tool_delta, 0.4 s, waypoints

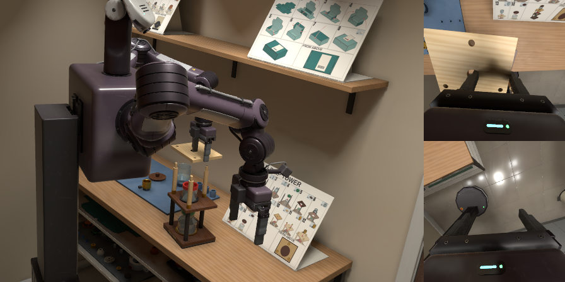R 141 582 1047, 0 100 0, 46 0 -89, 110. L 22 663 1716, 0 100 0, 57 0 -82, 67. Base. Camera 997, 3 33 94, 100 -10 0

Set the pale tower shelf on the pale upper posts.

R499500500 L459552511500500510490 B500500500
